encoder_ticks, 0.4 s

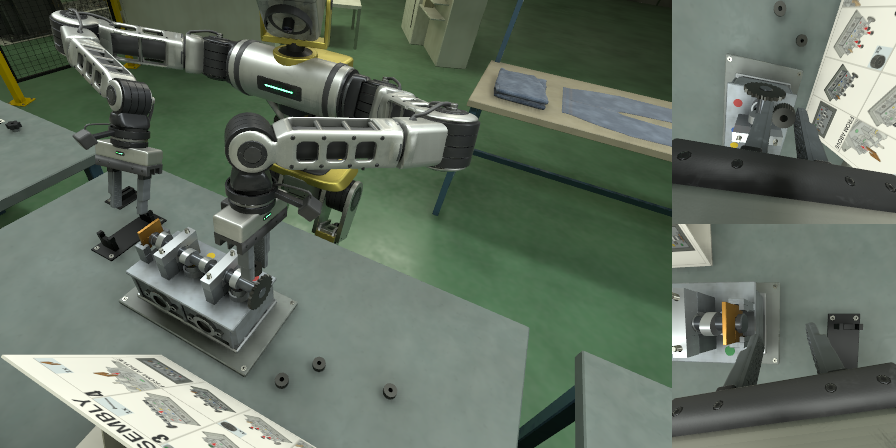R joints 106 46 -104 120 -104 72 65, 457 -139 184, 42 8 -91, 20 -98 0, 49. L joints 110 41 -100 92 -81 90 139, 498 202 238, 12 3 -99, 99 -1 12, 25. Torso joints 413. Base. Camera 788 447 681, -68 -27 -68, -44 89 9
3259,2570,870,3412,867,2862,2793,49,3300,2516,911,3095,1125,3073,3633,25,413,0,0,2048

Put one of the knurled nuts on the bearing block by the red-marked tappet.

3259,2570,870,3412,868,2862,2793,49,3247,2336,930,2938,1182,3085,3659,0,413,0,0,2048
